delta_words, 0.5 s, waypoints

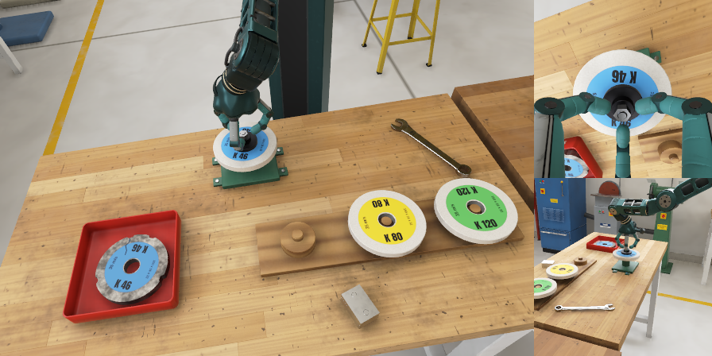R -105 589 606, 0 100 0, 78 0 -62, 35, tips 0 -26 136, 23 13 136, -22 13 136. Base. Camera 697, -7 77 63, 100 9 0

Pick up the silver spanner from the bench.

R up 27 away 1 ccw 15 open 8t500496500i503502500m496502500 B500500500
